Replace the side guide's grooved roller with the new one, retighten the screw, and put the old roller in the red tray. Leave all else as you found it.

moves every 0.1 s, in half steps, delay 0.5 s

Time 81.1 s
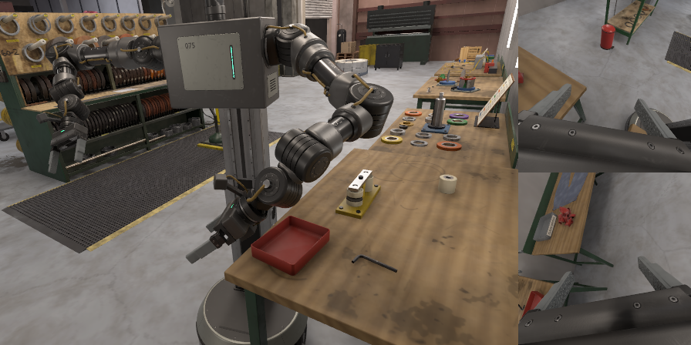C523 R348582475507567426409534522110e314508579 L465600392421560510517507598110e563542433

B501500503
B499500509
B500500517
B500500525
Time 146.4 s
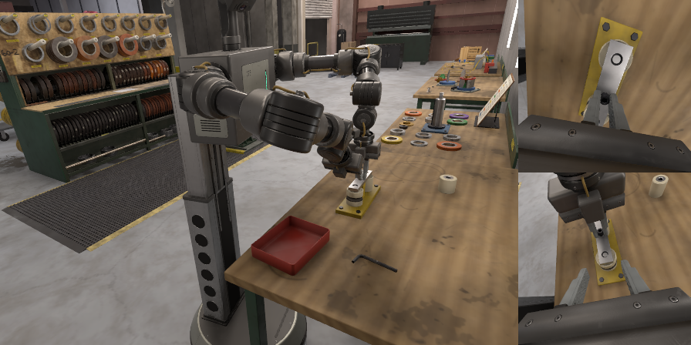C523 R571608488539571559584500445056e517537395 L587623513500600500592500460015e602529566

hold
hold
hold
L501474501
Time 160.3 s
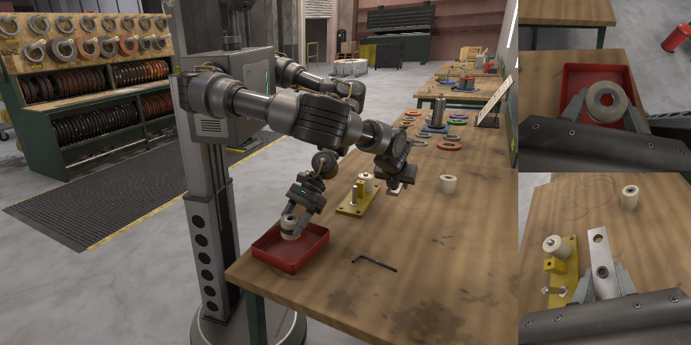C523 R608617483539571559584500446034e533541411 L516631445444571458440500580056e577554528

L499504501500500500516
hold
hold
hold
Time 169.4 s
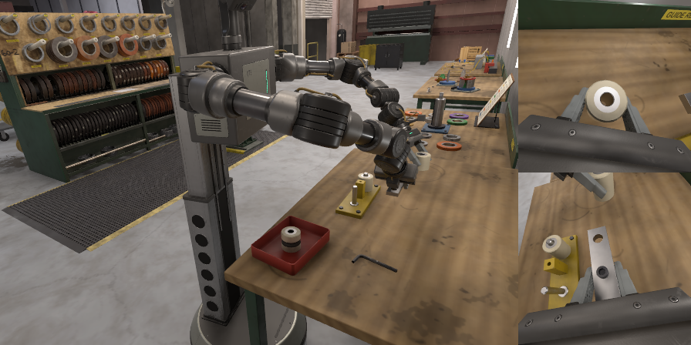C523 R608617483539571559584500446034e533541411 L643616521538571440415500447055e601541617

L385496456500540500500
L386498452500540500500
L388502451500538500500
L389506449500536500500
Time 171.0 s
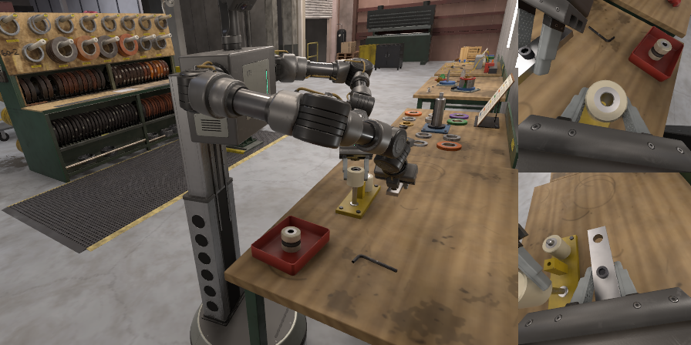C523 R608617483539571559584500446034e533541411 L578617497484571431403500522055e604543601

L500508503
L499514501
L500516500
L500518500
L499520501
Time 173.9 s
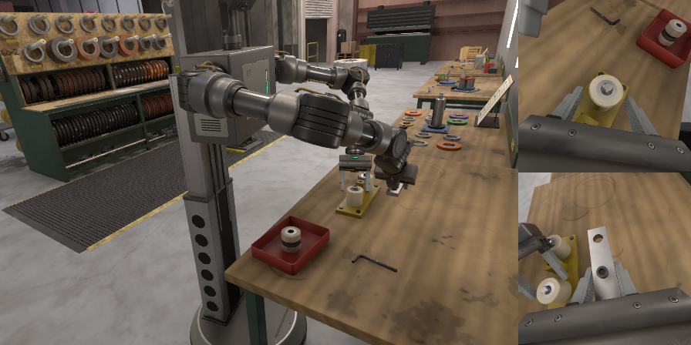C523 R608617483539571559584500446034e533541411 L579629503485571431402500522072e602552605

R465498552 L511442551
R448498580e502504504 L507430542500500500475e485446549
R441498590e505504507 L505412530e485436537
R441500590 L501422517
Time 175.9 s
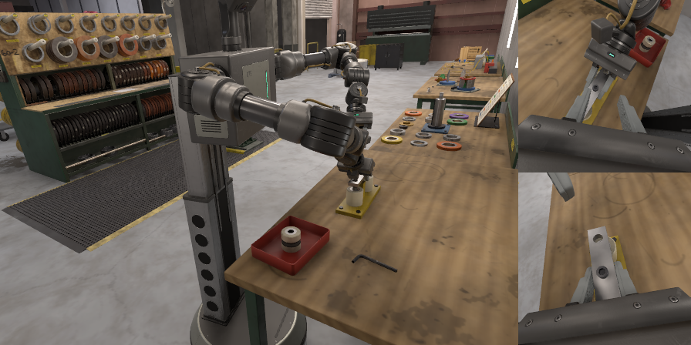C523 R588623515538571559584500446034e539550421 L584598525484571431403500522047e596528632

R500518500
R499512499
hold
hold
hold
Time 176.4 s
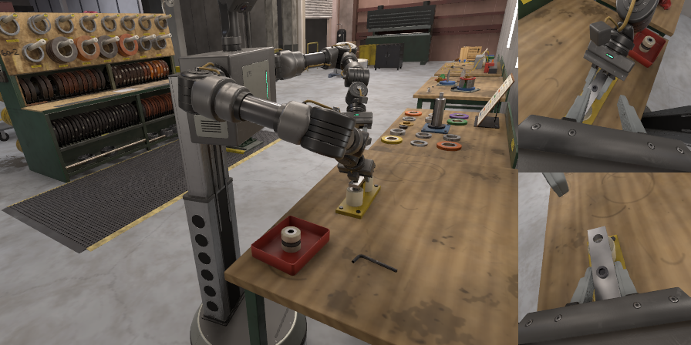C523 R589625515539571559584500445034e539551421 L584597524484571431403500522047e596528632

R500500500500500500516 L503508494511490502496
R498496496 L504514487521480503492
R488478481 L505516483527476503500
R476458461 L505518483528474505497
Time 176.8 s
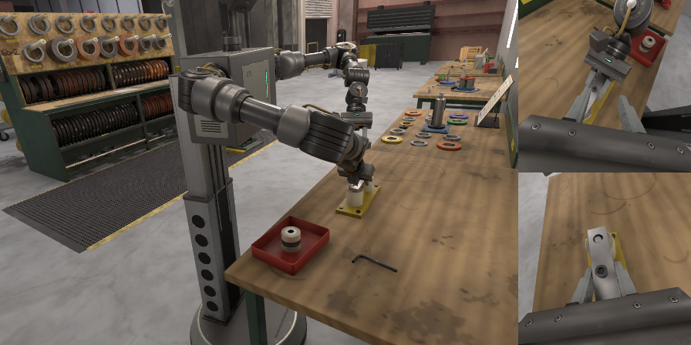C523 R589628515539571559584500445034e538553421 L584597524485571431403500522047e596528632

R470448447499502501500 L504518484528474505500
R471450437496504507496 L502518486528474505496
R480462419491508516500e476430456 L502516486528474505500
R490474398487512523493e477422463 L504518487528474505496
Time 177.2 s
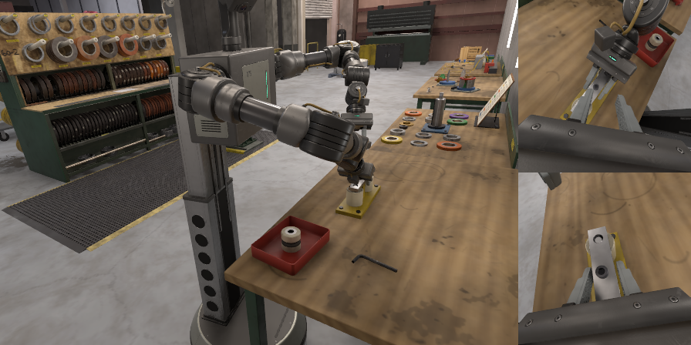C523 R589627515538571559584500445048e538553421 L585599523489577437401497514039e598526627

R494484386483516528500e477428468 L504518487530474503500
R495494381480520531497e481442474 L504518487528474505500
R494498380479520529500 L502514486527474503500
R492502379479522529497 L501516487528474505500
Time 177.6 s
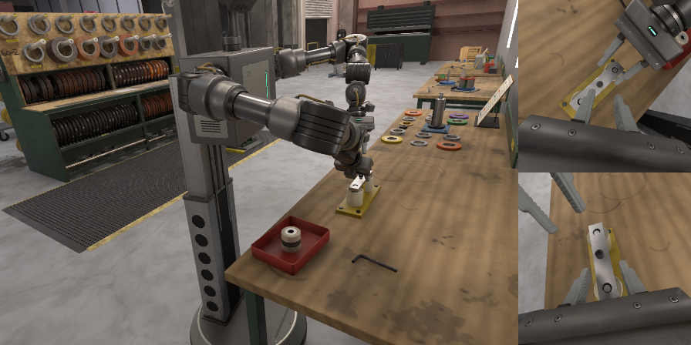C523 R584619506538572558583501444050e533545412 L585603520495586450400493497033e602520612

R491510380478522526500 L501516487528476505500
R494514383477522525500e494470497 L501516487528476505500
R495520381477522525500e499472501 L501516487527476503500
R495524384477522522500 L500516489526476502500
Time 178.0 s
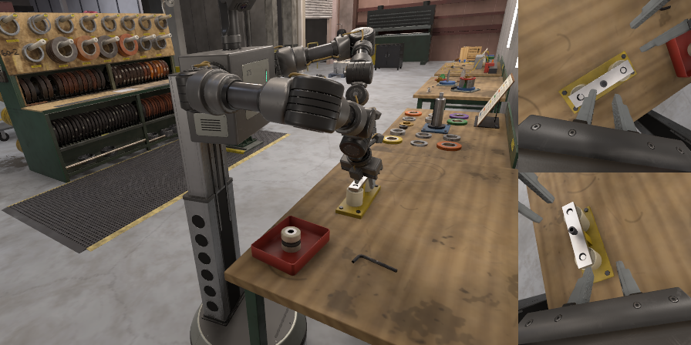C523 R582615481529585544574509434040e529532405 L586607517500595469403492475029e604514593

R494530386475522521500 L501520493517484502500
R494534386475522521497 L500524497510492501500
R493538387475522521500 L500518500
R494538397477528517500
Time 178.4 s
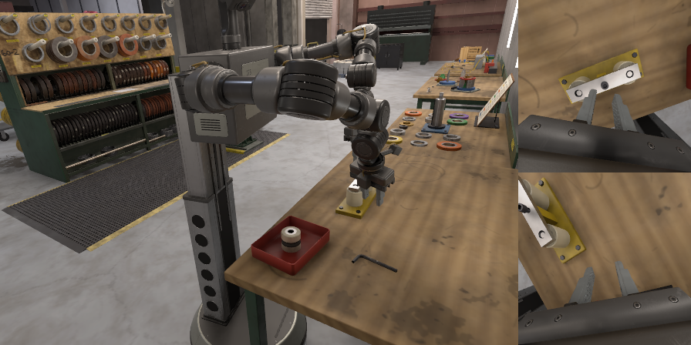C523 R580617457518595527562510422037e525524402 L587610515501599489409496458029e602512576

R496526434485556511500 L501502501
R498512473493588505500
R500502497497608500500
R500500503500612500500e496518496
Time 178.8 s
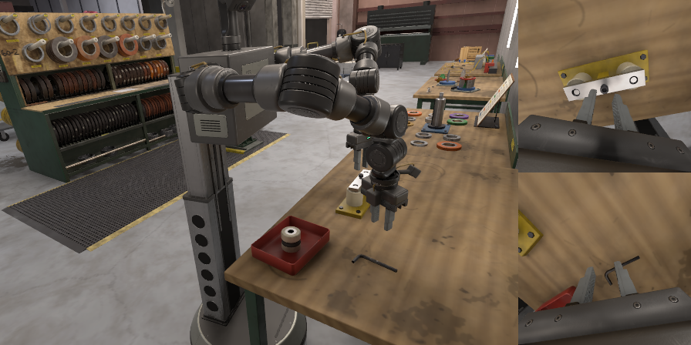C523 R579623433506599509547506412034e526523403 L587614513500600500414500449029e600514565

R500500503500612500500
R500500503500612500500
R499500501500612500500
R500500500500614500500
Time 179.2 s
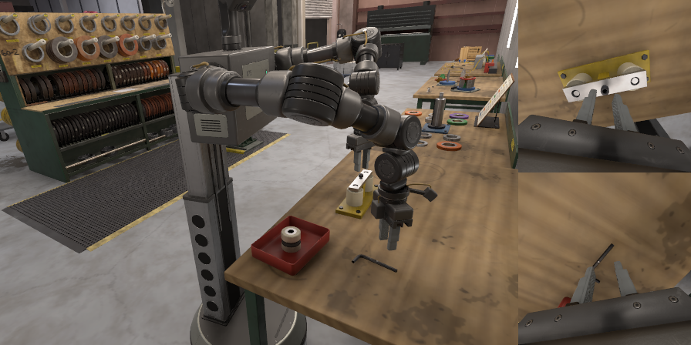C523 R578627422500600500513500401034e528527405 L587615513500600500414500449029e600515564

R500500500500614500500e499508499
R500500500499612501500
R501498501499612501500e502500504
R499500501500614500500e499500499
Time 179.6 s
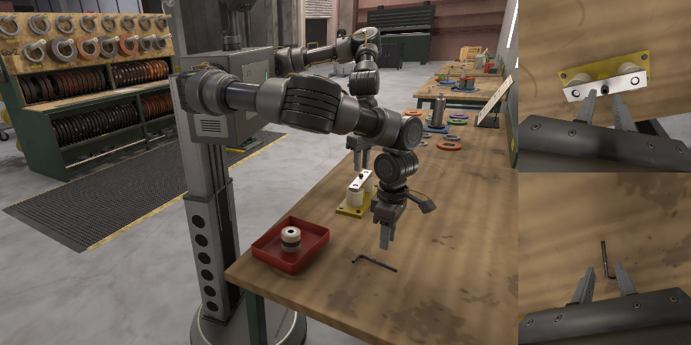C523 R578627422500600500440500420034e527531403 L587615513500600500414500449029e600515564

R500498500499612499500e499496499
R497502500500612500500e499500499
R501498499500612500500
R500500500500612500500e501496501
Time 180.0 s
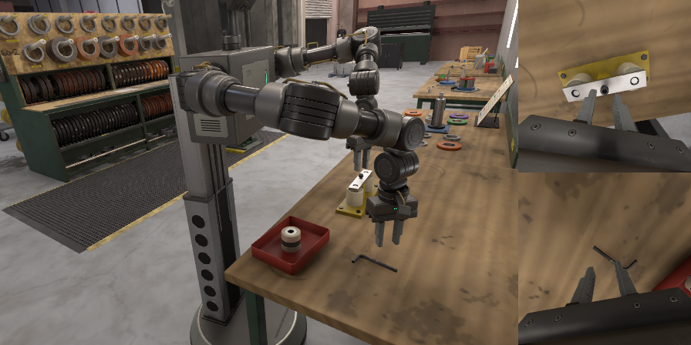C523 R578627422500600500400500497034e526534403 L587615513500600500414500449029e600515564

R500500500500612500500
R501498501500614500500e499494501
R499502501500614500500
R500498500500612500500e499506499
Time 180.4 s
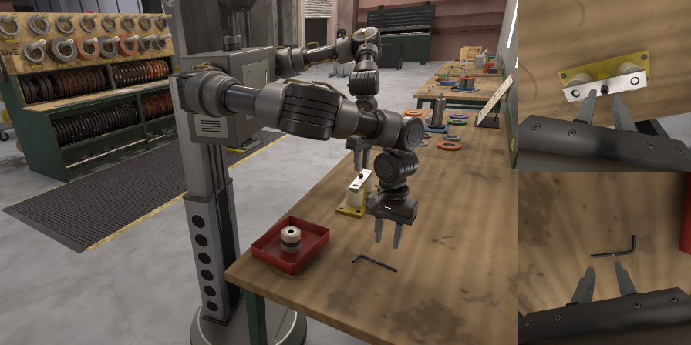C523 R578627422500600500427500568034e526534403 L587615513500600500414500449029e600515564

R499500499500612500500
R500500500500606500500
R499510501500568500500
R500518500500530500500
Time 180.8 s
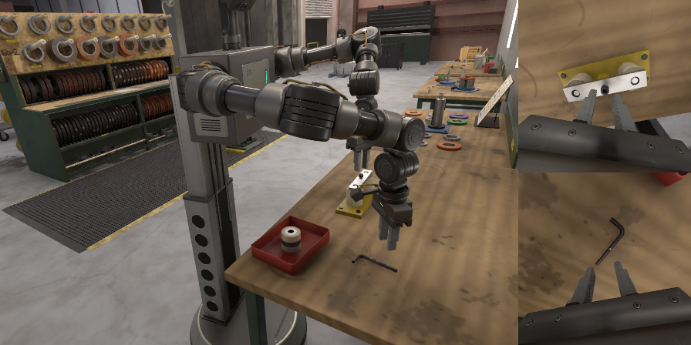C523 R578627422500600500497500600034e526535403 L587615513500600500414500449029e600515564

hold
hold
R499500501
R499500501
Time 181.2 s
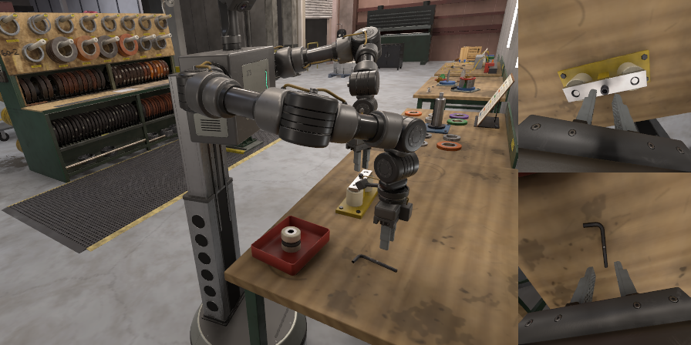C523 R578628422500600500565500576034e525537402 L587615513500600500414500449029e600515564

hold
hold
hold
R503500500 L501500499
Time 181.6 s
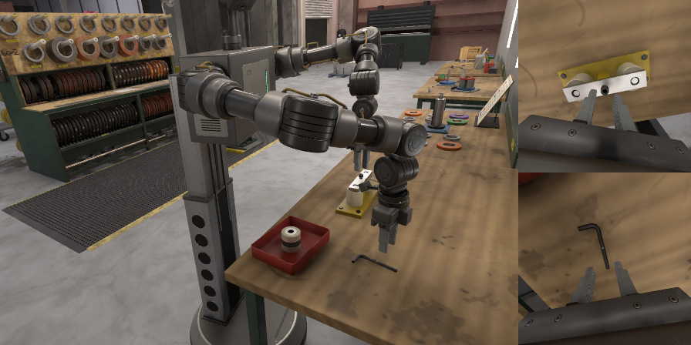C523 R578630422500600500570500572034e525540403 L587615513500600500414500449029e600515564

hold
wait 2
L500500500500458500500e500502500
L500500500500416500500
L500500500500394500500
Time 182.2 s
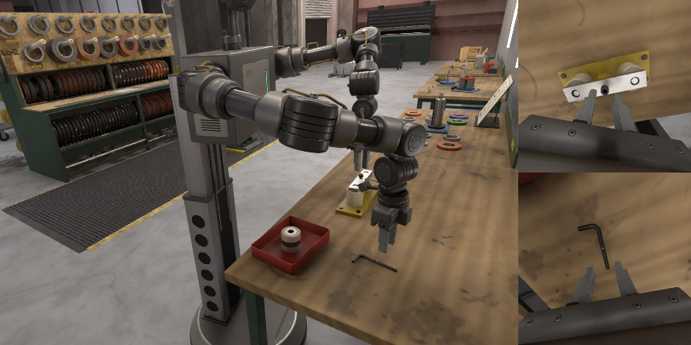C523 R578630422500600500569500572034e526540403 L587615513500600500414500449029e600515564

L499500501500392500500
L499500501500392500500
L500500500500392500500e505514507
L500500500500392500500
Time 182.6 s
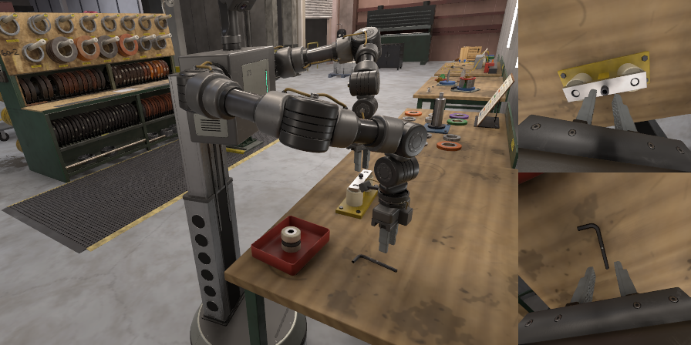C523 R579630422500600500569500572034e526540403 L587615513500600500419500441029e600515564

L500500500500392500500e500500500
L500500500500392500500e499490499
L500500500500394500500
L499500501500392500500
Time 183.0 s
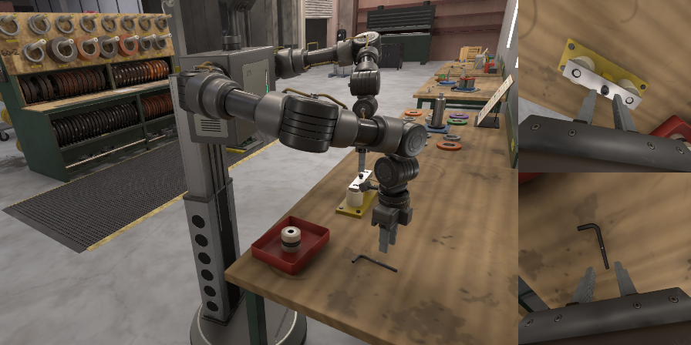C523 R579630422500600500569500572034e526540403 L587615513500600500480500402029e601519566

L499502501500398500500e498502496
L500520500500432500500
L500536500e500516492
L500542500e500524492
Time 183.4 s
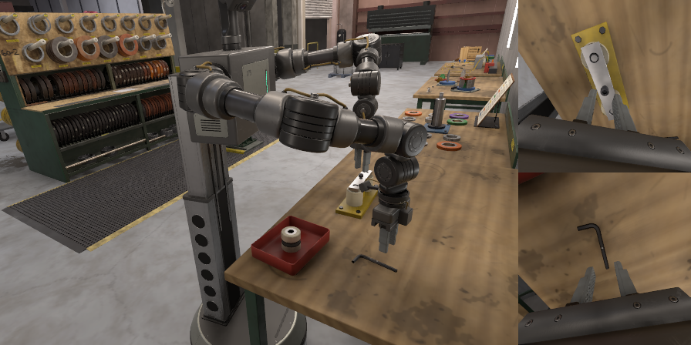C523 R579630422500600500569500572034e526540403 L587615513500600500544500410029e601520566

L501530499
L500518500
hold
hold
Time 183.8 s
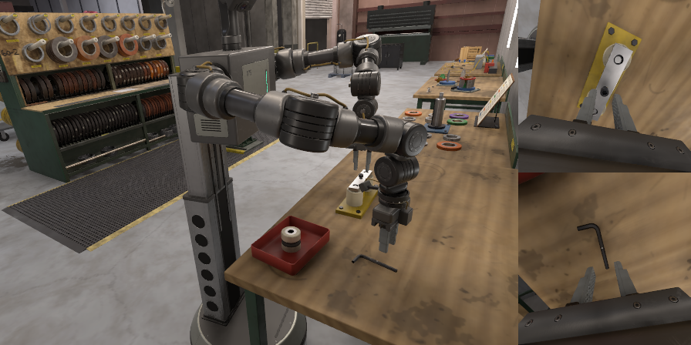C523 R579630422500600500569500572034e526540403 L587616513500600500593500464029e601521566

L499498501500500500472
hold
hold
L500500500
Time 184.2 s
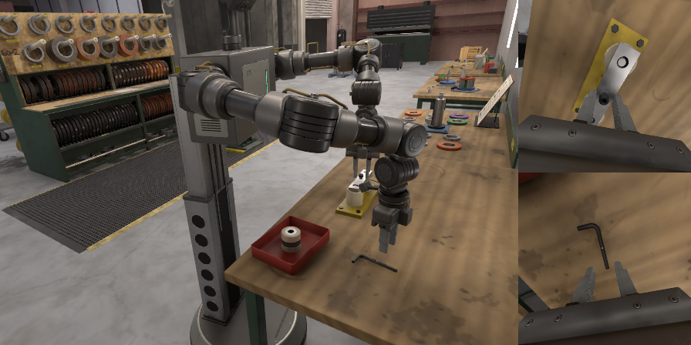C523 R579630422500600500569500572034e526540403 L587623513500600500594500466029e601525564

hold
hold
L500500500500544500500
L500500500500588500500
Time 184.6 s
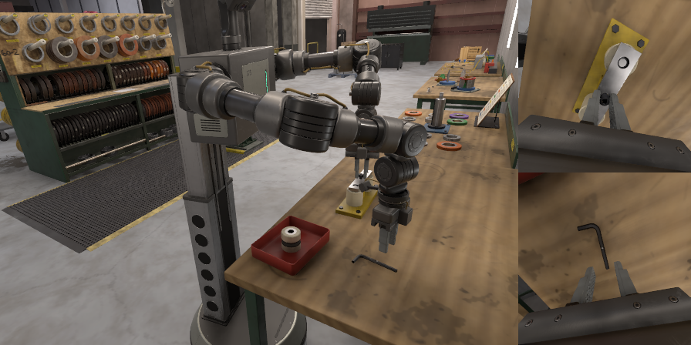C523 R579630422500600500569500572034e526540403 L587623513500600500594500466016e601525565

L500500500500612500500e495478490
L500500500500612500500
L500500500500614500500
L500500500500614500500e492476488
L500500500500614500500
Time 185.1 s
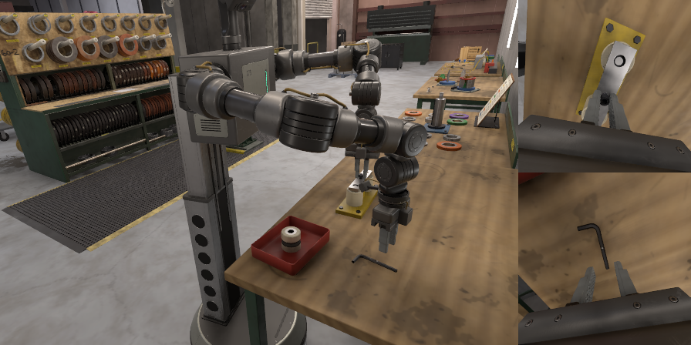C523 R579630422500600500569500572034e526540403 L587623513500600500590500457016e601524564

L499500501500614500500
L499500501500614500500
L499500501500614500500e491476486
L499500501500614500500
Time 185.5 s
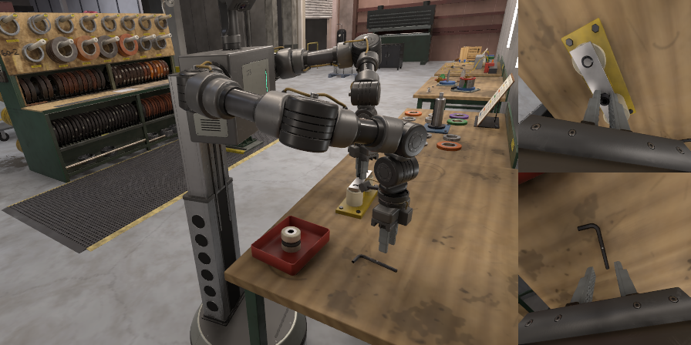C523 R579630422500600500569500572034e526540403 L587623513500600500534500406016e600520563

L499500501500614500500e497494494
L499500501500614500500
L500500503500616500500e500502500
L500500503500616500500e500502500
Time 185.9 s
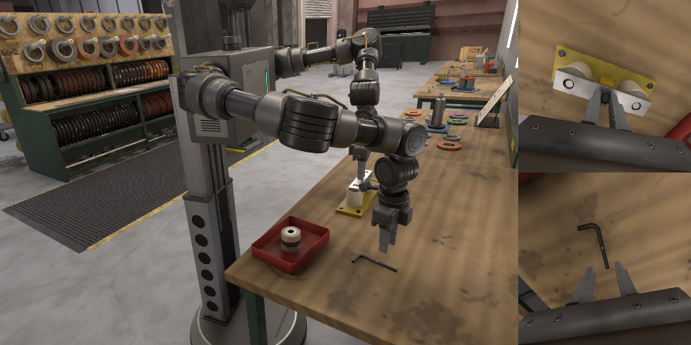C523 R579630422500600500569500572034e526540403 L587623513500600500448500415016e599516560

L500500503500614500500
L500500503500612500500e500502500
L500500503500612500500
L501500501500612500500e501506501
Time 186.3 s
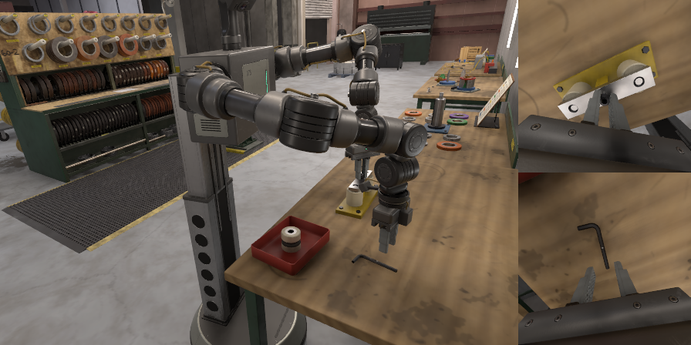C523 R579630422500600500569500572034e526540403 L587623513500600500406500467016e598513559

L501500501501616499500e503508503
L501500501500614500500
L501500501500608500500
L501500501501578499500
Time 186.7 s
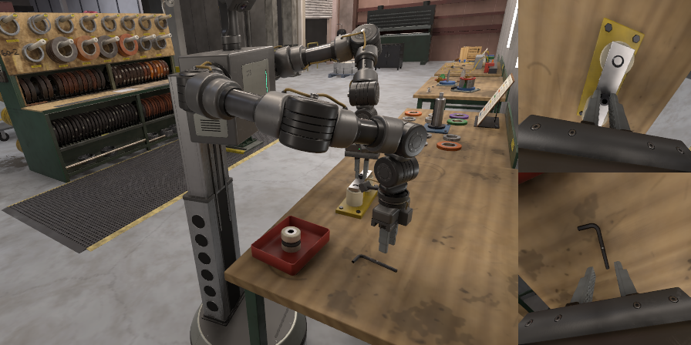C523 R579630422500600500569500572034e526540403 L587623513500600500415500553016e598513559

L501500501501544499512
L501500501500518500500
L501500501500508500500
hold
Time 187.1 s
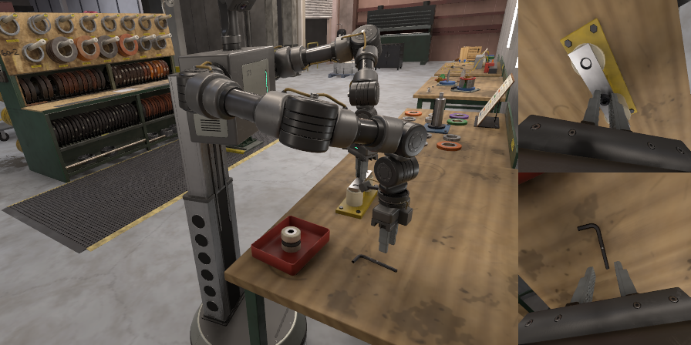C523 R579630422500600500569500572034e526540403 L587623513500600500469500595016e598514559

hold
hold
hold
hold
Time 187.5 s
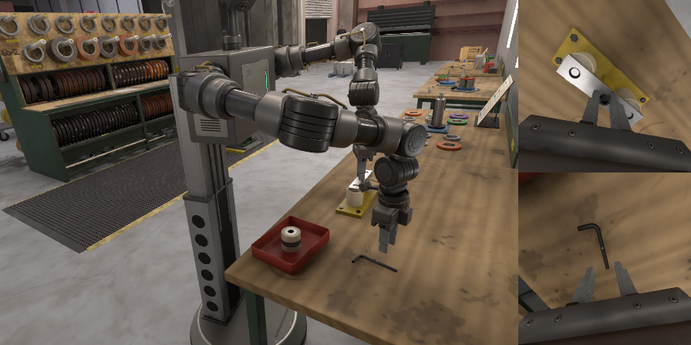C523 R579630422500600500569500572034e526540403 L587623513500600500507500600018e597512558

hold
L500500500500454500500
L500500500500408500500e506514508
L500500500500382500500
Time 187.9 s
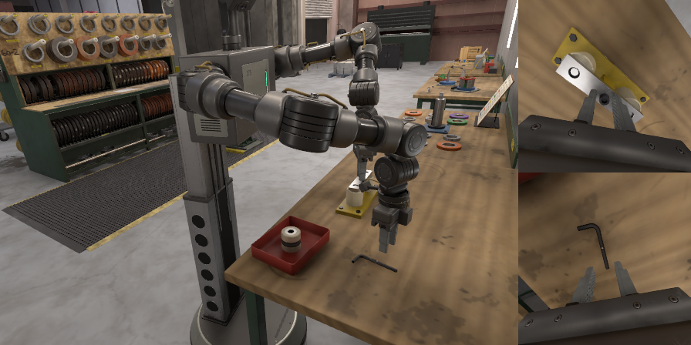C523 R579630422500600500569500572034e526540403 L587623513500600500508500600028e597512558

L500498500500380500500
L500500500500378500500
L500500500500380500500
L500500500500380500500e505518507
L500500500500382500500
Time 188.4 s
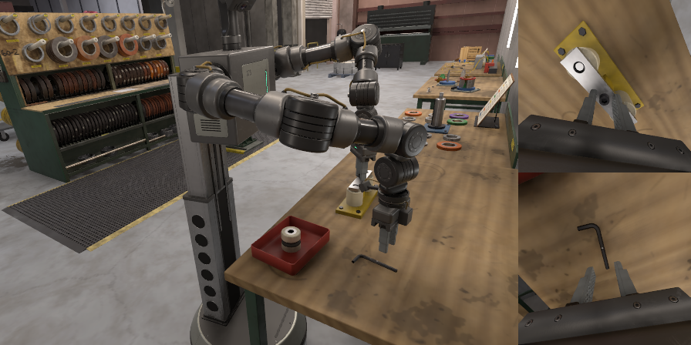C523 R579630422500600500569500572034e526540403 L587623513500600500479500598028e598513559

L500500500501382499500
L499500501501382499500
L500498500499380499500
L500500500499380499500
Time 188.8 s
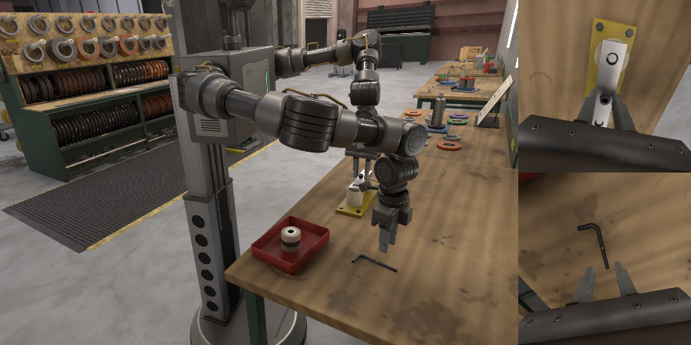C523 R579630422500600500569500572034e526540403 L587623513500600500413500549028e600518562

L500500500500380500500
L497500500500382500500e503516506
L500500500500380500500
L500500500500380500500
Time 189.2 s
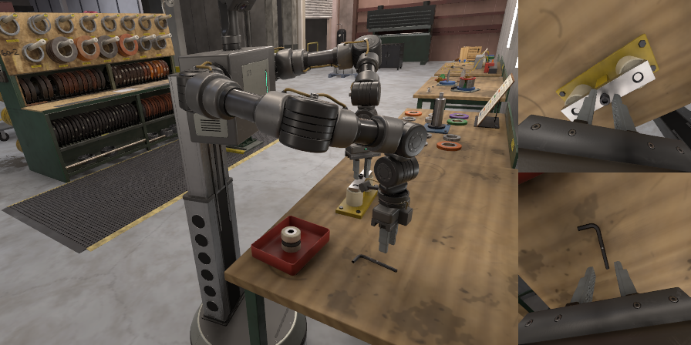C523 R579630422500600500569500572034e526540403 L587623513500600501405500470028e601522563

L500500500500378500500e501502501
L500498500500380500500
Re500498500 L500498500500380500500e500496497
Re499500499 L499500501500380500500e498494496
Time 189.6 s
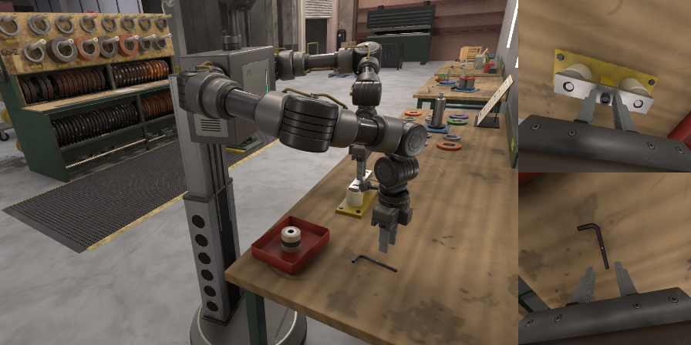C523 R579630422500600500569500572034e526540403 L587623513500600500458500409028e602527566

L500500500500380500500
L500500500500378500500e501502501
Re500500500 L500500500500380500500e500494497
L499498501500382500500
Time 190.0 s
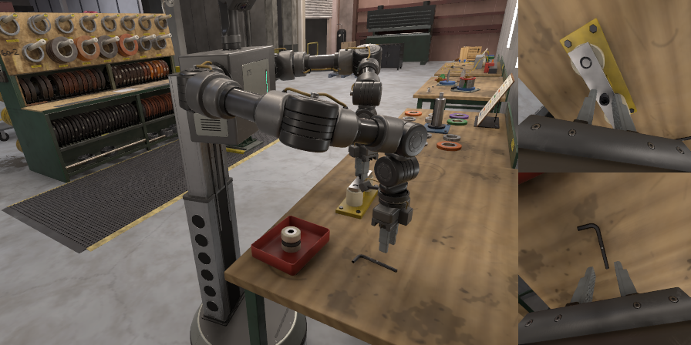C523 R579630422500600500569500572034e526539403 L587623513500600500530500405028e602529566

Re500504500 L497498500500380500500e500510503
L500500500500388500500e499498499
L501500501500418500500
L500500500500454500473e500490497
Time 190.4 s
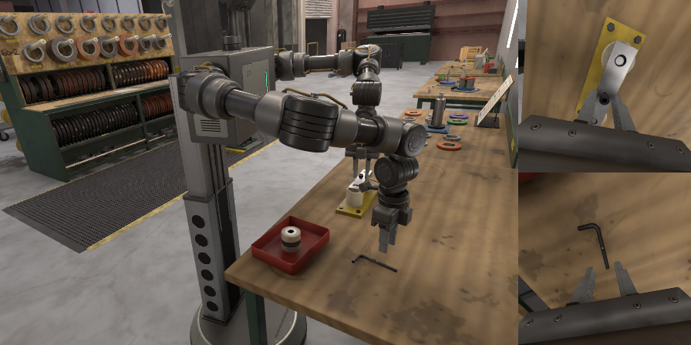C523 R579630422500600500569500572034e526539403 L587623513500600500595500469028e602529566

L499500499500480500500
L500500500500492500500
hold
hold
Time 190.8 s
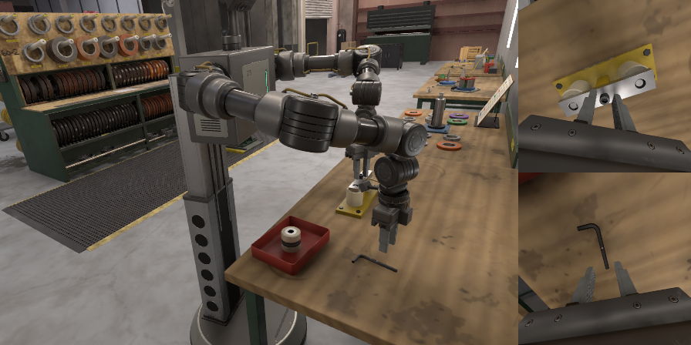C523 R579630422500600500569500572034e526540403 L587623513500600500588500547028e602529566

hold
hold
hold
L500500500500546500500
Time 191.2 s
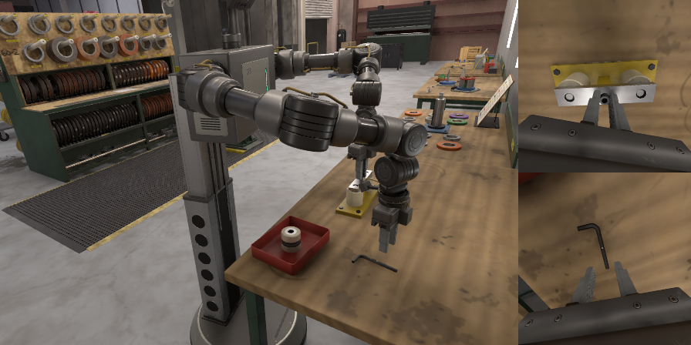C523 R579630422500600500569500572034e526539403 L587623513500600500575500566016e602528565

L500500500500592500500
L500500500500618500500e497476492
L500500500500620500500
L501500501500620500500
L501500501500620500500e494476489
L501500501500618500500
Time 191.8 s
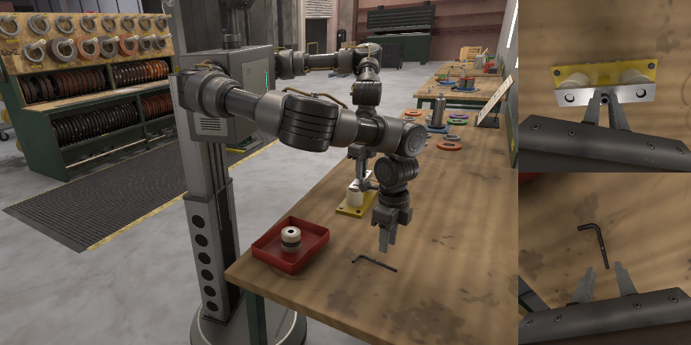C523 R579630422500600500569500572034e526539403 L587623513500600500582500558015e602527565

L501500501500620500500
L501500501500620500500
L501500501500620500500e491476483
L501500501500620500500
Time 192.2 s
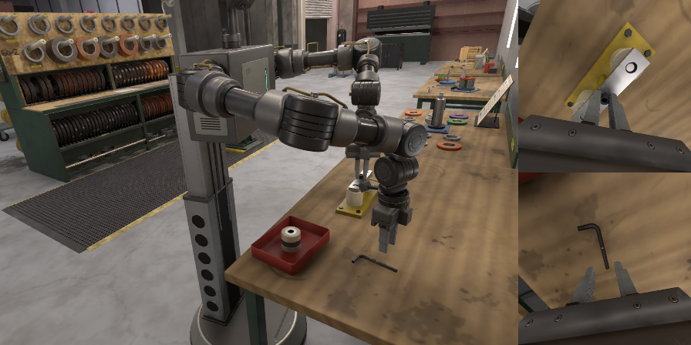C523 R579630422500600500569500572034e526539403 L587623513500600500599500489015e601523564

L501500501501620499500
L501500501501618499500
L501500501500620500500e495490493
L501500501500620500500
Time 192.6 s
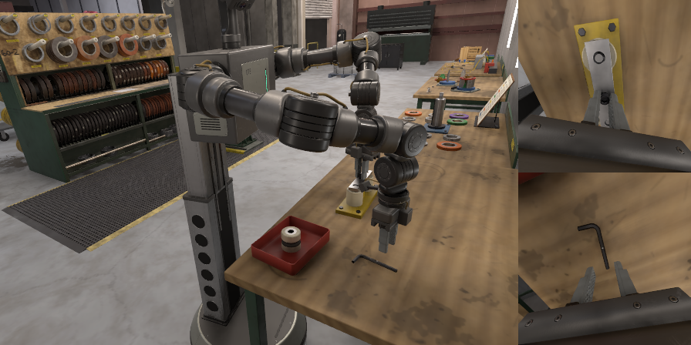C523 R579630422500600500569500572034e526539403 L587623513500600500550500413015e600519562

L501500501500622500500e500502500
L501500501501622499500
L500500500500618500500e500498500
L500500500500620500500e500502500
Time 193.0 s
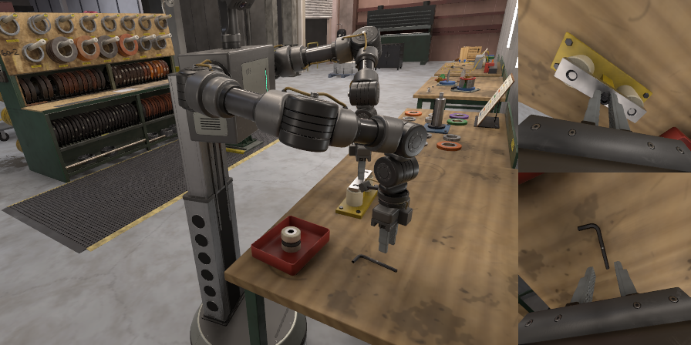C523 R579630422500600500569500572034e526539403 L587623513500600500470500405015e598514559

L500500500500622500500
L500500500500620500500e501504501
L500500500500620500500
L500500500500620500500e500498500
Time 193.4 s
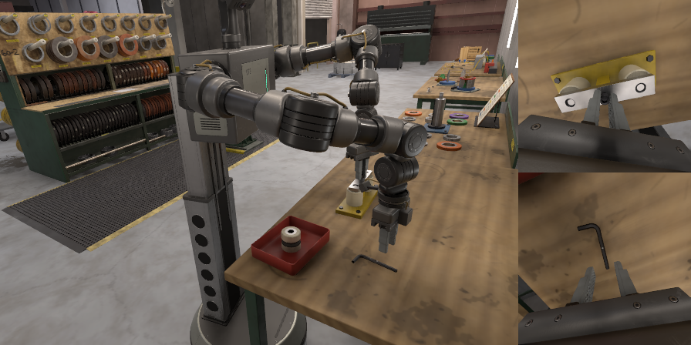C523 R579630422500600500569500572034e526539403 L587623513500600500409500458015e598514559

L500500500500620500500e500500500
L500500500500618500500
L500500500500614500500
L500500500500582500500
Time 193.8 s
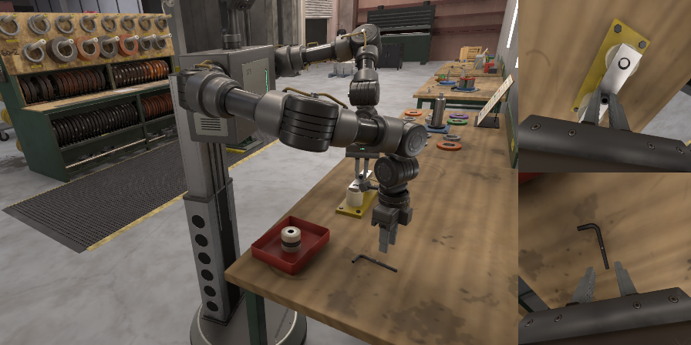C523 R579630422500600500569500572034e526539403 L587623513500600500408500540015e598513559

L500500500500546500512
L500500500500518500500
L500500500500508500500
hold
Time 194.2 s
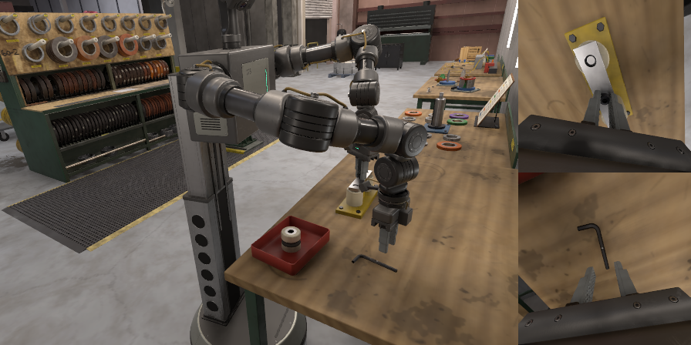C523 R579630422500600500569500572034e526539403 L587623513500600500468500595015e598513558

hold
hold
hold
L499500501500454500500
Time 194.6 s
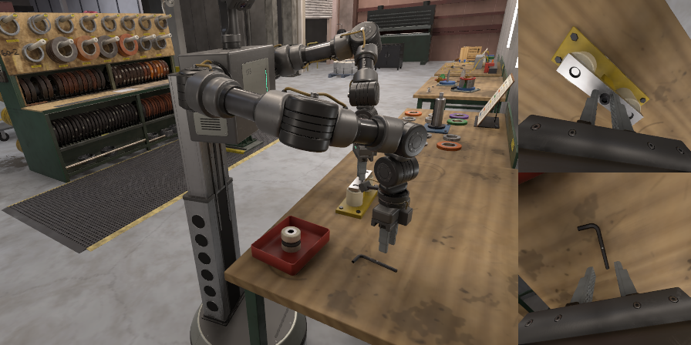C523 R579630422500600500569500572034e526539403 L587623513500600500507500600027e597511557

L499500501500408500500
L501500501500382500500
L501498501500380500500
L500500500500380500500
L500500500500382500500e505518507
